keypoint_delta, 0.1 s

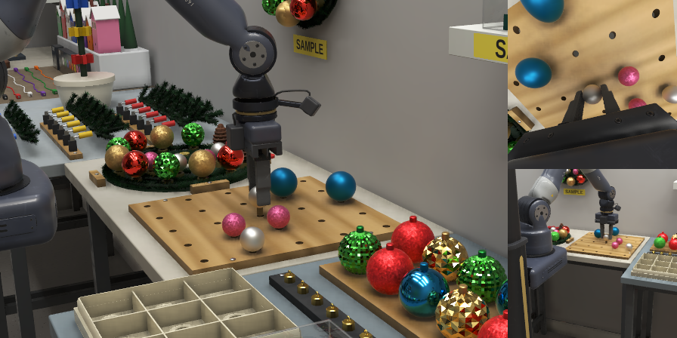R -7 386 1265, 0 100 0, 27 0 -96, 34. Base. Camera 423, -1 26 96, 100 4 0

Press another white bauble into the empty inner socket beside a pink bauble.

R491468514501500496499500504 B500500500
